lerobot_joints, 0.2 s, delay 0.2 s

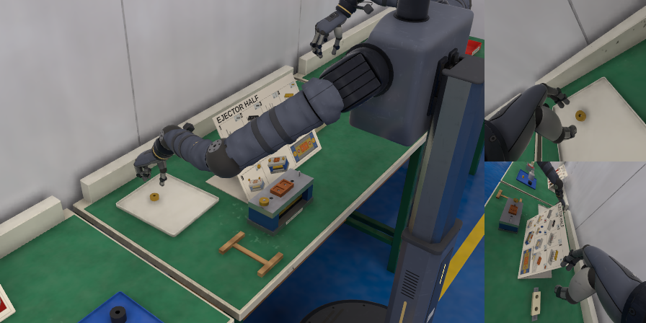R joints 45 79 -45 103 108 -64 -45, 470 -352 349, 0 1 -100, 49 87 1, 39, tips 15 20 124, 24 74 126, 6 74 125, -10 40 66, -22 39 60. L joints 45 35 -60 61 33 -43 43, 660 305 92, 0 -1 -100, -99 -14 1, 45, tips 15 -17 124, 24 -77 126, 6 -77 125, -10 -40 66, -21 -39 59. Torso joints 880. Base. Camera -440 1203 1115, 53 -64 -57, -77 -64 0
{"right_j1.pos": 44.9, "right_j2.pos": 78.8, "right_j3.pos": -45.2, "right_j4.pos": 103.4, "right_j5.pos": 108.3, "right_j6.pos": -63.9, "right_j7.pos": -45.2, "right_grip.pos": 41, "right_thumb_x.pos": 15.2, "right_thumb_y.pos": 19.9, "right_thumb_z.pos": 124.2, "right_index_x.pos": 23.9, "right_index_y.pos": 74.1, "right_index_z.pos": 125.6, "right_middle_x.pos": 6.0, "right_middle_y.pos": 73.8, "right_middle_z.pos": 125.1, "right_ring_x.pos": -9.7, "right_ring_y.pos": 40.0, "right_ring_z.pos": 66.0, "right_little_x.pos": -21.6, "right_little_y.pos": 38.8, "right_little_z.pos": 59.6, "left_j1.pos": 44.6, "left_j2.pos": 34.5, "left_j3.pos": -59.9, "left_j4.pos": 60.7, "left_j5.pos": 33.1, "left_j6.pos": -43.0, "left_j7.pos": 42.7, "left_grip.pos": 47, "left_thumb_x.pos": 15.1, "left_thumb_y.pos": -16.7, "left_thumb_z.pos": 124.4, "left_index_x.pos": 24.0, "left_index_y.pos": -76.8, "left_index_z.pos": 125.7, "left_middle_x.pos": 6.5, "left_middle_y.pos": -77.2, "left_middle_z.pos": 125.4, "left_ring_x.pos": -9.6, "left_ring_y.pos": -40.4, "left_ring_z.pos": 66.0, "left_little_x.pos": -21.4, "left_little_y.pos": -38.7, "left_little_z.pos": 59.3, "t1.pos": 879.5, "forward.pos": 0.0, "left.pos": 0.0, "turn_left.pos": 0.0}

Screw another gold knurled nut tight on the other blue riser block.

{"right_j1.pos": 44.9, "right_j2.pos": 78.9, "right_j3.pos": -45.2, "right_j4.pos": 103.5, "right_j5.pos": 108.3, "right_j6.pos": -63.8, "right_j7.pos": -45.1, "right_grip.pos": 41, "right_thumb_x.pos": 15.0, "right_thumb_y.pos": 19.6, "right_thumb_z.pos": 124.2, "right_index_x.pos": 24.4, "right_index_y.pos": 74.2, "right_index_z.pos": 125.6, "right_middle_x.pos": 6.0, "right_middle_y.pos": 73.9, "right_middle_z.pos": 125.1, "right_ring_x.pos": -9.8, "right_ring_y.pos": 39.9, "right_ring_z.pos": 65.8, "right_little_x.pos": -21.4, "right_little_y.pos": 38.9, "right_little_z.pos": 59.7, "left_j1.pos": 44.0, "left_j2.pos": 26.5, "left_j3.pos": -58.6, "left_j4.pos": 46.9, "left_j5.pos": 25.4, "left_j6.pos": -39.2, "left_j7.pos": 49.8, "left_grip.pos": 47, "left_thumb_x.pos": 15.1, "left_thumb_y.pos": -16.8, "left_thumb_z.pos": 124.3, "left_index_x.pos": 23.9, "left_index_y.pos": -76.5, "left_index_z.pos": 125.7, "left_middle_x.pos": 6.4, "left_middle_y.pos": -76.5, "left_middle_z.pos": 125.3, "left_ring_x.pos": -9.6, "left_ring_y.pos": -40.3, "left_ring_z.pos": 65.6, "left_little_x.pos": -21.3, "left_little_y.pos": -38.7, "left_little_z.pos": 59.3, "t1.pos": 879.6, "forward.pos": 0.0, "left.pos": 0.0, "turn_left.pos": 0.0}
